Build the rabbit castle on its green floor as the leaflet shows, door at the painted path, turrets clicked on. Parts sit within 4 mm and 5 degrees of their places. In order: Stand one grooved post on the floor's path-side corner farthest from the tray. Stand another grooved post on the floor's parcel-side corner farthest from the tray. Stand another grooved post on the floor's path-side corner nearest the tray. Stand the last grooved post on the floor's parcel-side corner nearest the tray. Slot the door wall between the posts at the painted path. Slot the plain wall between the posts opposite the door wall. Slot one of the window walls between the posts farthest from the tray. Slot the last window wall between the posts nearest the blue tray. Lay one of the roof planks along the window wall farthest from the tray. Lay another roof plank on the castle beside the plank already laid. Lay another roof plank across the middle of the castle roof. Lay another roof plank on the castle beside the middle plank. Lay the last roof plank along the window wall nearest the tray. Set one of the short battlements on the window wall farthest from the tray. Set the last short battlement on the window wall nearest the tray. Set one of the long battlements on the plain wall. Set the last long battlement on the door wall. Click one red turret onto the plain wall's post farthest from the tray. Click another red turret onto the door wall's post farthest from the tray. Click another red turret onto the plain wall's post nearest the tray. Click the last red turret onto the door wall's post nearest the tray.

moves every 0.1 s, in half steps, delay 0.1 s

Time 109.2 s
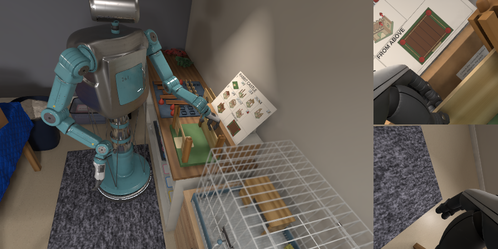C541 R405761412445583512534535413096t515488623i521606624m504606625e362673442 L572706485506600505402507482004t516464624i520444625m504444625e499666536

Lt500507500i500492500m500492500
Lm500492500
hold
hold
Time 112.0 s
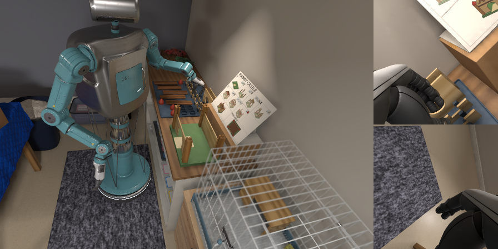C541 R405761412445583512534535413096t515488623i521606624m504606625e362673442 L553696572506600502403506477020t515471624i521436625m504436625e466661607

L592518580e546480507
L585518570502498499500e549482503
L572516556e546484498
L550512540499498498500
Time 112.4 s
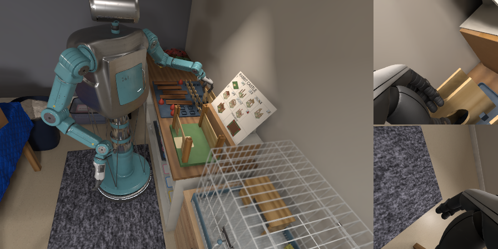C541 R405761412445583512534535413096t515488623i521606624m504606625e362673442 L572700588506600502403506476020t515471624i521436625m504436625e476657609

L531508523
L514506510
L504502502502500499500
hold
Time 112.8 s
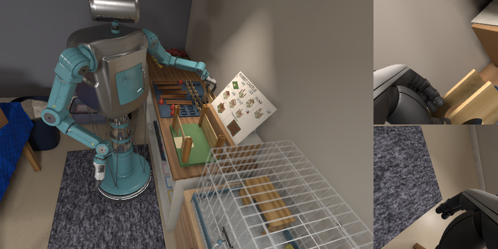C541 R405761412445583512534535413096t515488623i521606624m504606625e362673442 L578701593507600501403507475020t515471624i521436625m504436625e481655608

hold
hold
L500508500
L501518497
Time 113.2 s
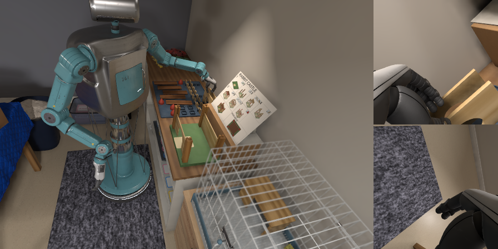C541 R405761412445583512534535413096t515488623i521606624m504606625e362673442 L578701593507600502403507475020t515471624i521436625m504436625e481655608

L501528497
L499534498
L500530500
L500520500
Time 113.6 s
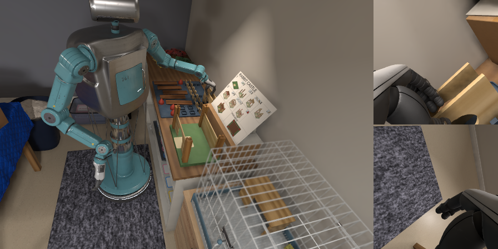C541 R405761412445583512534535413096t515488623i521606624m504606625e362673442 L578708592507600502403507475020t515471624i521436625m504436625e481657606

L500510500
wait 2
Lt500497500i501503500m500503500
Lt500495500i501505500m500505500
Li500505500m500505500
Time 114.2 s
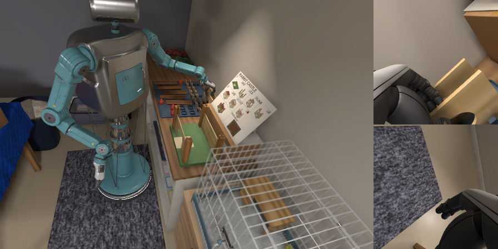C541 R405761412445583512534535413096t515488623i521606624m504606625e362673442 L578709592507600502403507475019t515470624i521436625m504436625e480658606

Lt500496500i500506500m500505500
Lt500496500i500506500m500505500
Lt500496500i500506500m500505500
Lt500496500i500506500m500505500
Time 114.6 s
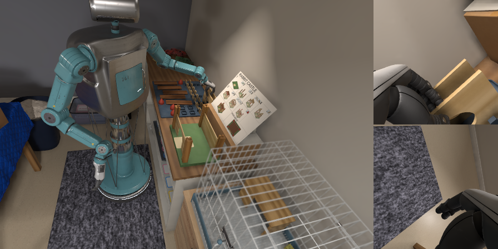C541 R405761412445583512534535413096t515488623i521606624m504606625e362673442 L578709592507600502403507475007t515465624i521443626m504442626e480658606

Lt500499500i500503500m500505500
Lt500496498i500504498m500501499
L500502500t501488496i499508497m500502498
Lt502480493i499511495m500504497
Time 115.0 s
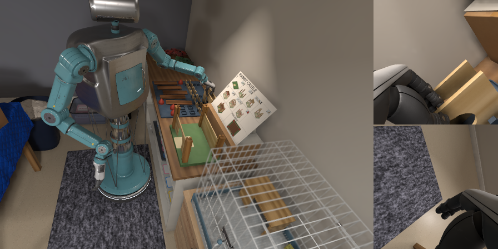C541 R405761412445583512534535413096t515488623i521606624m504606625e362673442 L578709592507600502403507475003t515465625i521447626m504446626e480658606

Lt502480492i499512494m500505497
Li499514494m500506497
Lt502481493
hold
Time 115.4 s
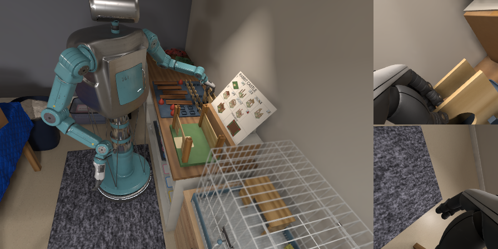C541 R405761412445583512534535413096t515488623i521606624m504606625e362673442 L578710592507600502403507475001t515462624i522447625m504446625e480658606

hold
hold
Lt503481493i497510496
hold
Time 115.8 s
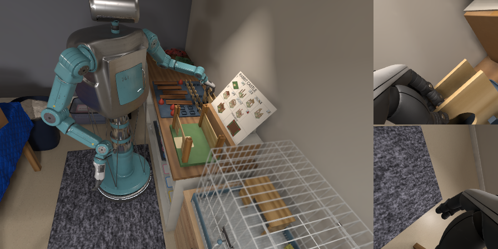C541 R405761412445583512534535413096t515488623i521606624m504606625e362673442 L578710592507600502403507475001t515462624i523447626m504446625e480658606

hold
Lm501507497
Lt502482493
hold
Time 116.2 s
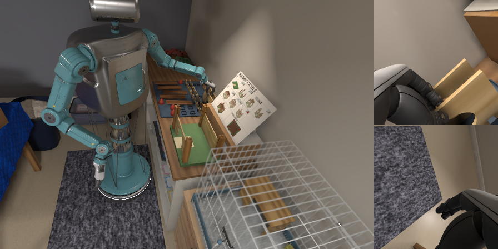C541 R405761412445583512534535413096t515488623i521606624m504606625e362673442 L578710592507600502403507475001t516462624i522446626m504446625e480658606

hold
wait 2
Le500508493
Le495524477
Le493536462
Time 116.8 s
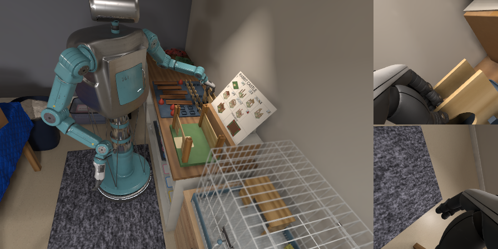C541 R405761412445583512534535413096t515488623i521606624m504606625e362673442 L578710592507600502403507475001t516462624i522446626m505446625e480659605

L500500500e493538455
Le496530460
hold
hold
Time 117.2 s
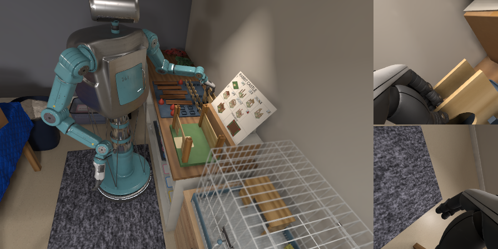C541 R405761412445583512534535413096t515488623i521606624m504606625e362673442 L578710592507600502403507475001t516462624i522446626m505446625e479666597

L500490500
L500476500
L500456500
L499438498
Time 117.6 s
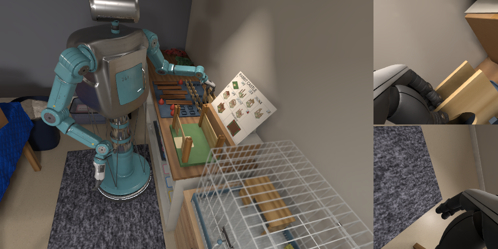C541 R405761412445583512534535413096t515488623i521606624m504606625e362673442 L578707592507600502403507475001t516462624i522446626m505446625e479666597

L495424491500504500500
L486420481501510502500
L472422463499520503500
L459426445498528501500
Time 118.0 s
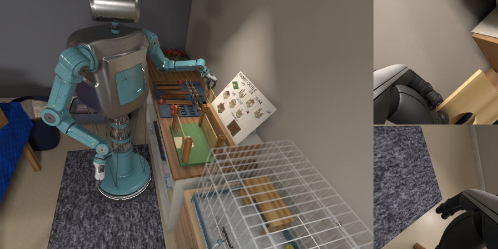C541 R405761412445583512534535413096t515488623i521606624m504606625e362673442 L576692590507600502403507479001t516462624i522446626m505446625e480663600

L449434428498536501500
L441442416498542501500
L442446409498546501500
L442446406498548501500
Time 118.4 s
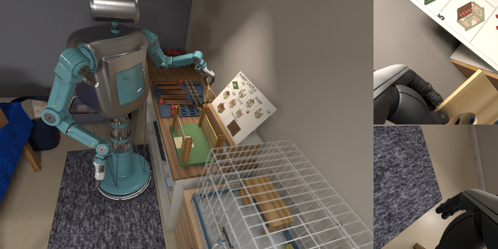C541 R405761412445583512534535413096t515488623i521606624m504606625e362673442 L566678576507600500400507504001t516462624i522446626m505446625e478660605

L444446405498550501500
L447446403498550501500
L451446401498550501500
L457446400498550504500
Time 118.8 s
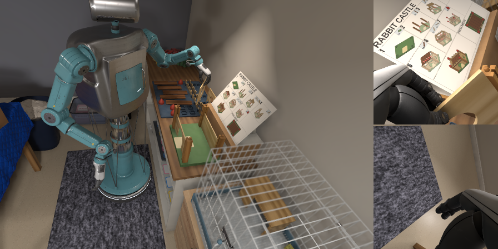C541 R405761412445583512534535413096t515488623i521606624m504606625e362673442 L554666555507600497408507539001t516462624i522446626m505446625e481657606

L462446397498550504500
L468444395498550501500
L473448395498552501500
L480456392497552502500e583472444
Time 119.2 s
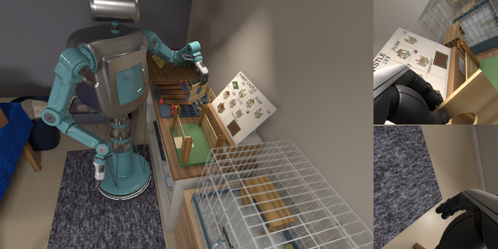C541 R405761412445583512534535413096t515488623i521606624m504606625e362673442 L545655534504600495428506569001t516462624i522446626m505446625e496649604

L488468390497550502500e577490419
L495478385497550502500e569498403
L502488381497542502500e559502393
L508494380498532501500e547502389
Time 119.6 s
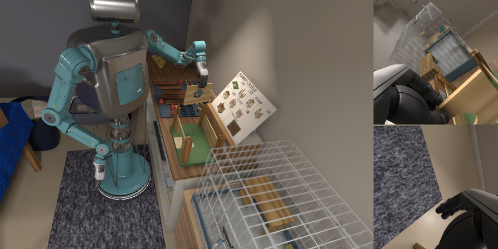C541 R405761412445583512534535413096t515488623i521606624m504606625e362673442 L542647510501600494458506591001t516462624i522446626m505446625e513645589

L514498378497520499500e537498388
L520498377497510499500e528494389
L526500378497504499500
L530500378
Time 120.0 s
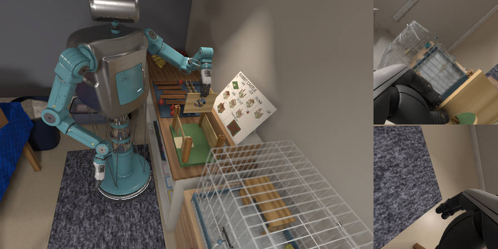C541 R405761412445583512534535413096t515488623i521606624m504606625e362673442 L544647485498600494474506596001t516462624i522446626m505446625e521644565

L534504380
L536506384
L533514397
L529520414499500498500
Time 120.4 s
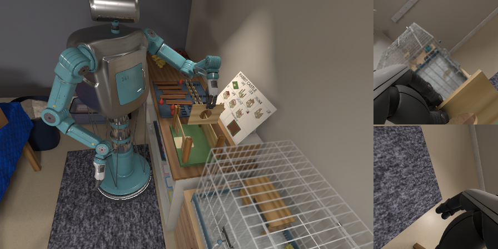C541 R405761412445583512534535413096t515488623i521606624m504606625e362673442 L551648460498600493475506597001t516462624i522446626m505446625e524638542

L522522440
L514518461
L507512481
hold
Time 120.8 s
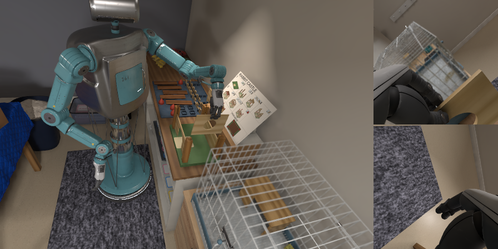C541 R405761412445583512534535413096t515488623i521606624m504606625e362673442 L556652446498600494475506597001t516462624i522446626m505446625e522634531

hold
hold
L500502500497500499500
L500506500
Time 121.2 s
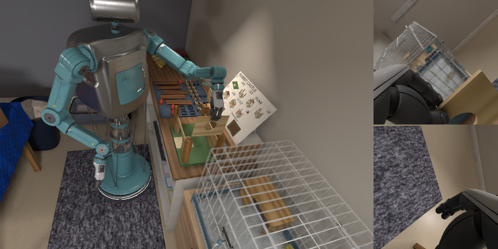C541 R405761412445583512534535413096t515488623i521606624m504606625e362673442 L556652445499600493475506597001t516462624i522446626m505446625e522634530

L500510500497502499500
L500514500496502498500
L500512500
L500508500
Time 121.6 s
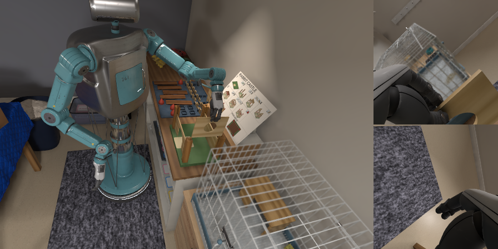C541 R405761412445583512534535413096t515488623i521606624m504606625e362673442 L556655445500600491476509597001t516462624i522446626m505446625e521636531

hold
hold
hold
L498500501
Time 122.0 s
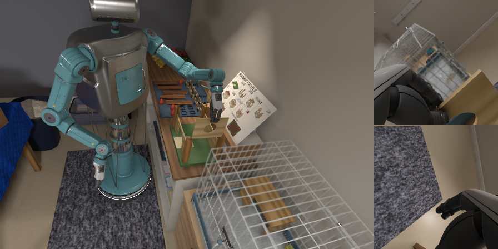C541 R405761412445583512534535413096t515488623i521606624m504606625e362673442 L556656445500600490476509597001t516462624i522446626m505446625e521637532

L498502501501502502500
L498506501
L500508500
L501508502
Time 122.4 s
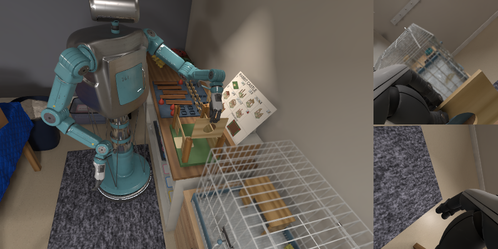C541 R405761412445583512534535413096t515488623i521606624m504606625e362673442 L556657445499600491477509597001t516462624i522446626m505446625e521637532

L507504503
L506502501
L497504499500500496500
L491506496501500494500
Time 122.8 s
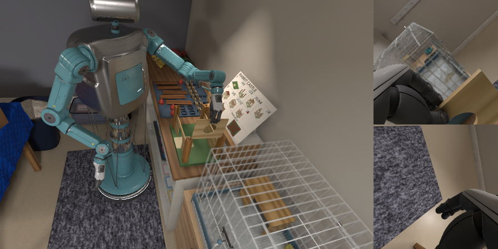C541 R405761412445583512534535413096t515488623i521606624m504606625e362673442 L557658446499600491477509597001t516462624i522446626m505446625e521638532

L492508498502500496500
L494508499
hold
hold
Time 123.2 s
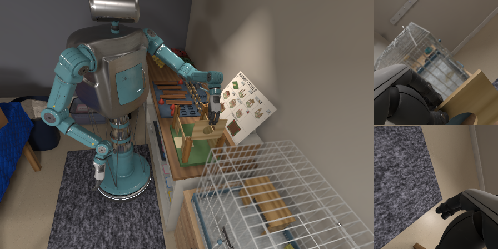C541 R405761412445583512534535413096t515488623i521606624m504606625e362673442 L555659445502600492477509597001t516462624i522446626m505446625e520639532

L500502500
L500510500
L500522500
L500538500
